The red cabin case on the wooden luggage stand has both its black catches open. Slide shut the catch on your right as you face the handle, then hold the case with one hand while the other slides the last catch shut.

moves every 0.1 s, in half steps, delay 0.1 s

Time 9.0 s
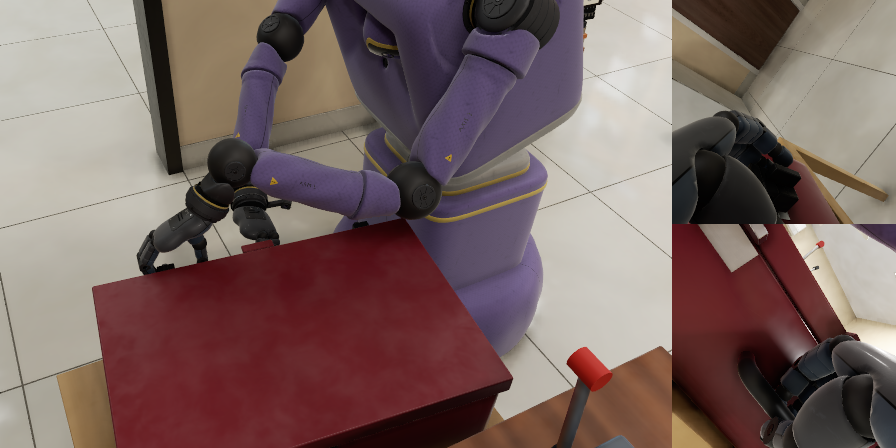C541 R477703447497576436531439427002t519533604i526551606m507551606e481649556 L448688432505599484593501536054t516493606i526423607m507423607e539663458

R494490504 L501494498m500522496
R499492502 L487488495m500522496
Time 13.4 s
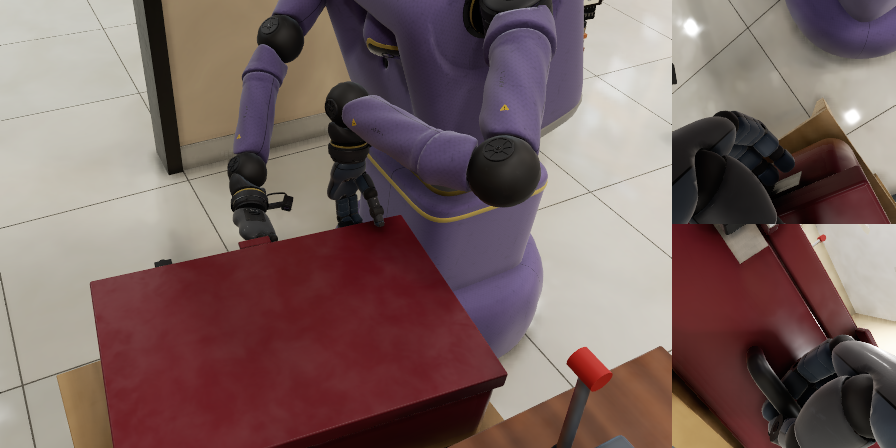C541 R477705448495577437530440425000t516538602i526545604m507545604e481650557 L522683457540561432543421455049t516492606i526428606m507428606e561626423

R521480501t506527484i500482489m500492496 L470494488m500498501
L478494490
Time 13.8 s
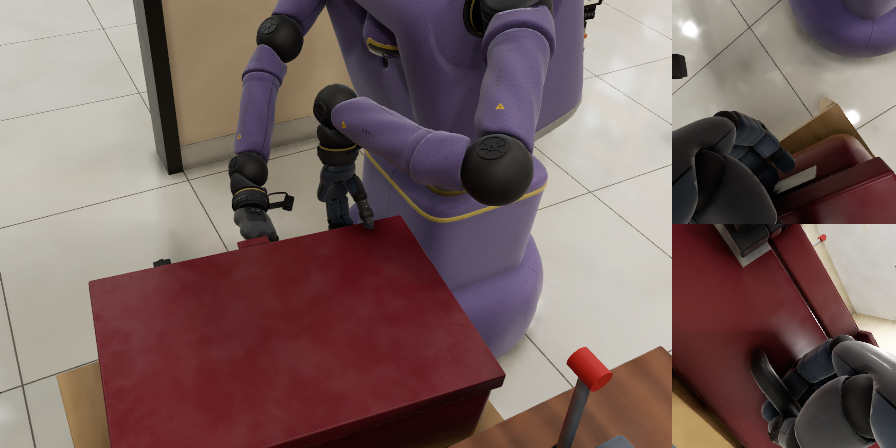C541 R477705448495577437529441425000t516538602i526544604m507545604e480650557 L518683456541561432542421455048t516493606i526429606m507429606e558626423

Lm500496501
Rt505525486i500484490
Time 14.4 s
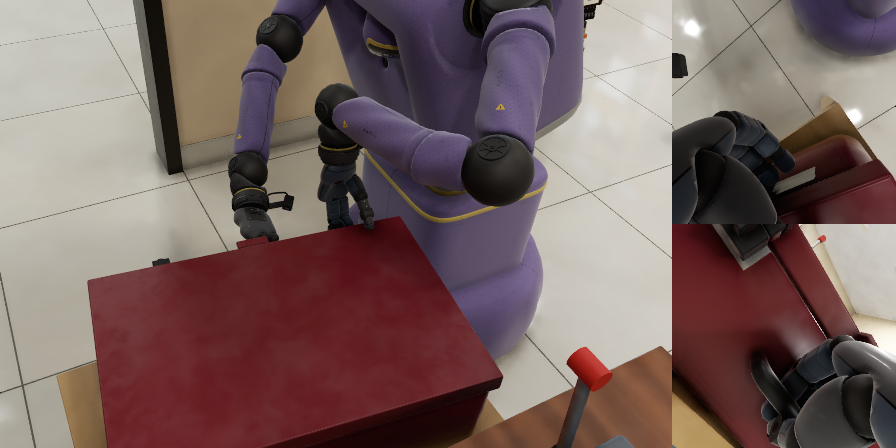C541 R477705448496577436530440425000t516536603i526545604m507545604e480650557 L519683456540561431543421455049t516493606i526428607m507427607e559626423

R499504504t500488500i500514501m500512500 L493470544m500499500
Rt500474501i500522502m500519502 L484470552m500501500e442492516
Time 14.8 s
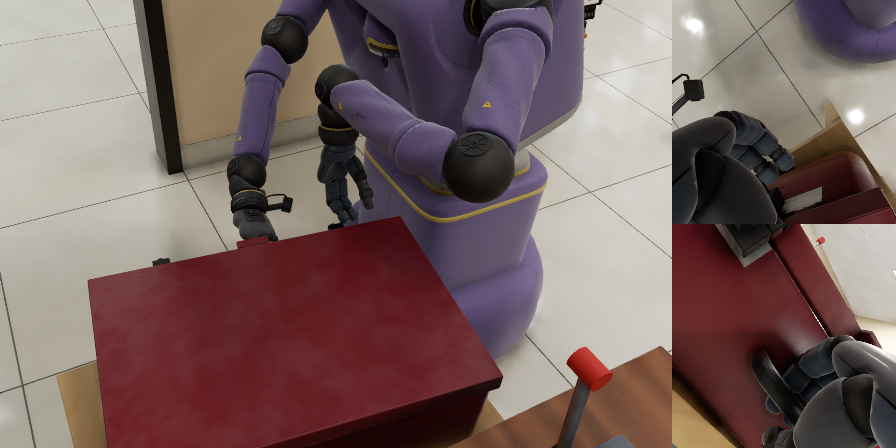C541 R477706448496577436530439426017t516524604i526556605m507556605e483650555 L517678465540561431544422456051t516493606i526426607m507426607e551626425

R502464530i500510501 L487476542e447468518
R499460544i500505500 L491482533e459472515
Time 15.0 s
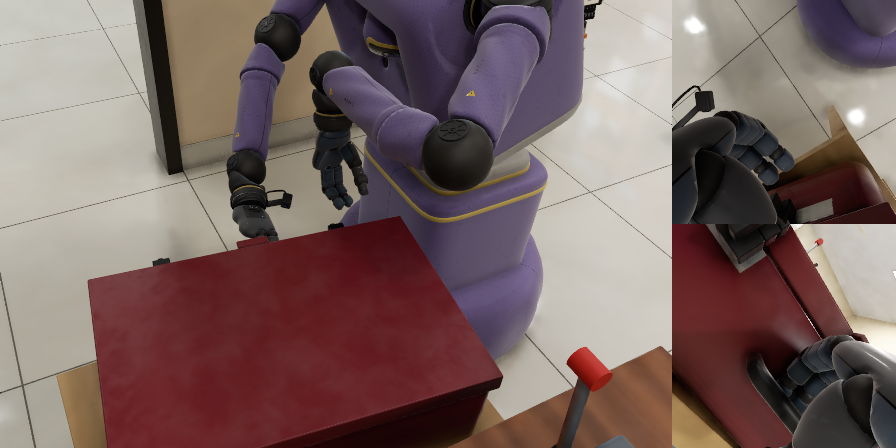C541 R477704450496576436530439426040t516511605i526567606m507567606e477651560 L515676470540560431544421457050t516493606i526427607m507427607e544623427

R498454554i500501500 L493484525e468474512
R497456556 L497490516e480484508
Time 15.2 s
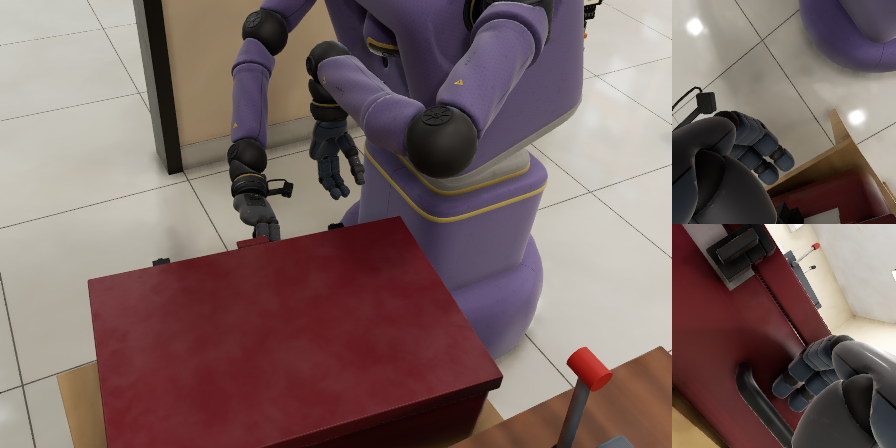C541 R477700454496577436530440426045t516510605i526571606m507571606e471652567 L514674473540560431544421457050t516493606i526427607m507427607e540619429

R497460550 L497494508
R499474534
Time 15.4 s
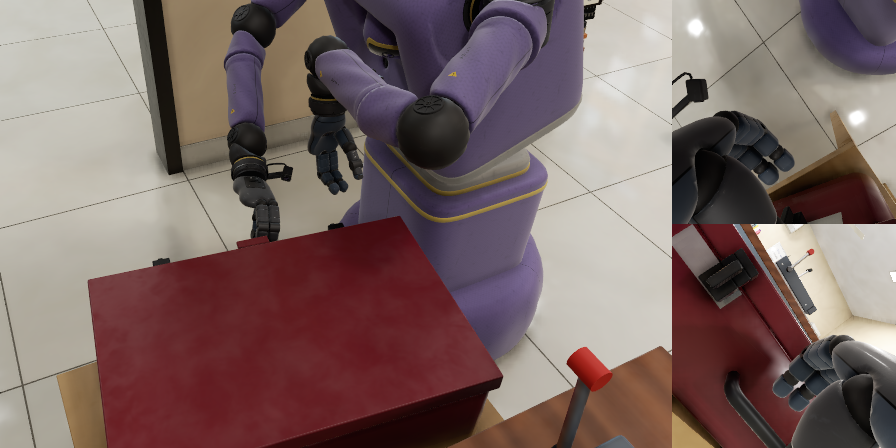C541 R476695460496577436529440426045t516510605i526571606m507571606e465652575 L513673475540560431544421457050t516493606i526427607m507427607e537617430

R502488513
R503494503
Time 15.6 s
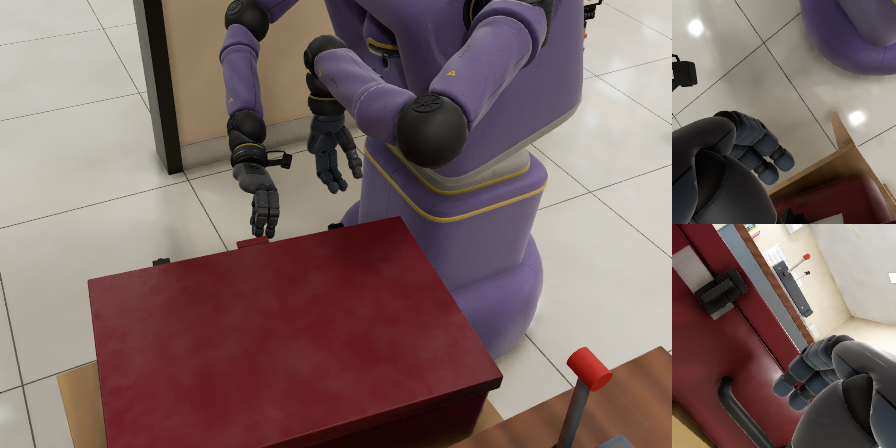C541 R476693464496577436529440426045t516510605i526571606m507571606e462652579 L513673475540560431544421457050t516493606i526427607m507427607e537617430

hold
hold
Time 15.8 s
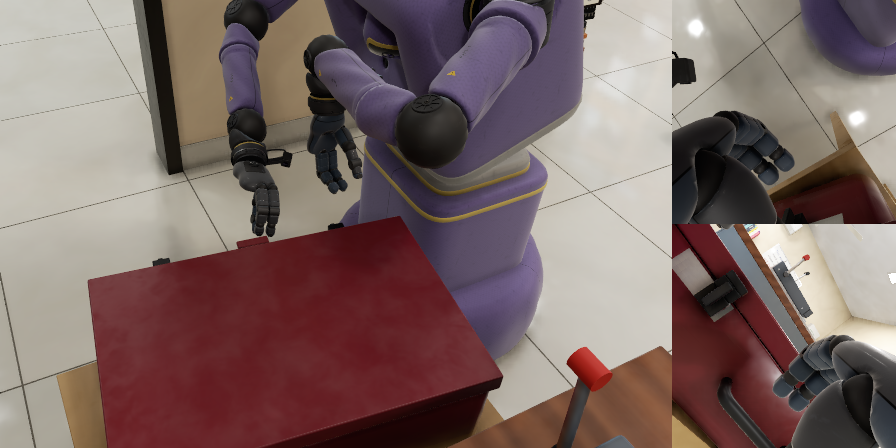C541 R476692464496577436530440426045t516510605i526571606m507571606e462652580 L513673475540560431544421457050t516493606i526427607m507427607e537617430

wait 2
L500498500
hold
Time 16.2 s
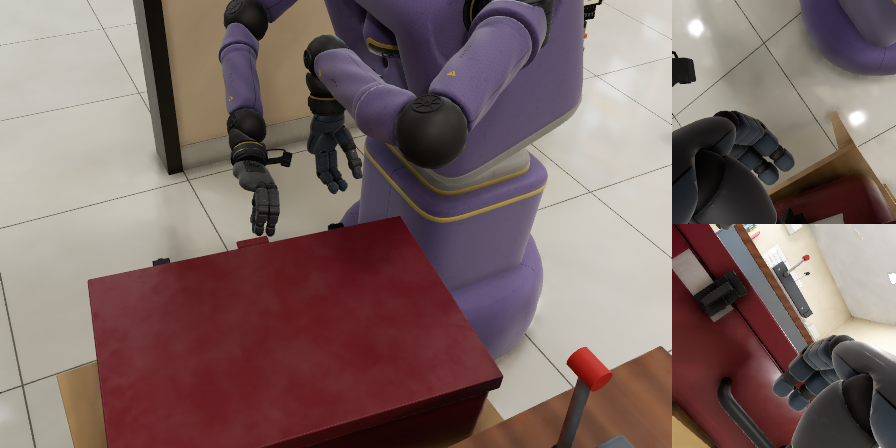C541 R476692465496577436530440426045t516510605i526571606m507571606e461652580 L513673475540561431544421457050t516493606i526427607m507427607e537617430

hold
hold
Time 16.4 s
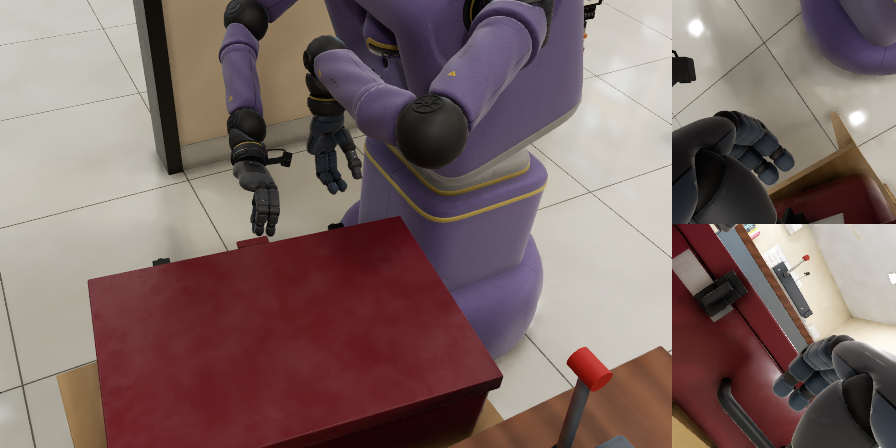C541 R476692464496577436530440426045t516510605i526571606m507571606e461652580 L513673475540561431544421457050t516493606i526427607m507427607e537617430

L501496503
hold
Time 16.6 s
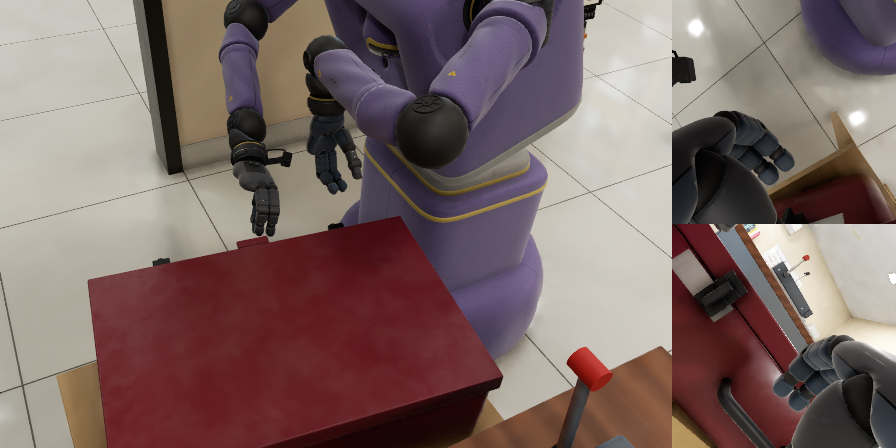C541 R476692464496577436530439426045t516510605i526571606m507571606e461652580 L513673475540561431544421457050t516493606i526427607m507427607e537617430

hold
hold
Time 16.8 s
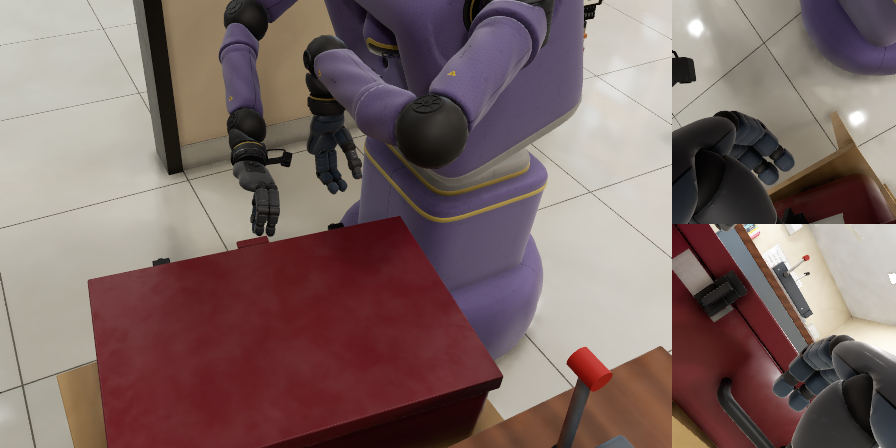C541 R476692464496577436530439426045t516510605i526571606m507571606e461652580 L513673475540560431544421457050t516493606i526427607m507427607e537617430

hold
hold
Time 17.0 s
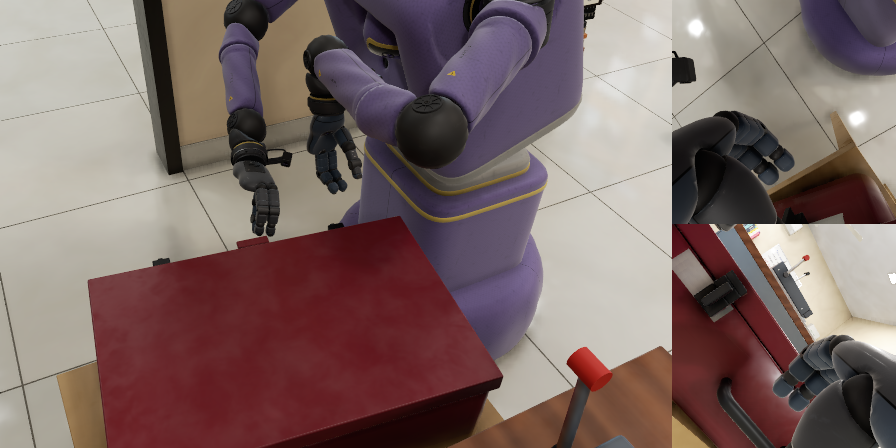C541 R476692464496577436530439426045t516510605i526571606m507571606e461652580 L513673475540561431544421457050t516493606i526427607m507427607e537617430

done
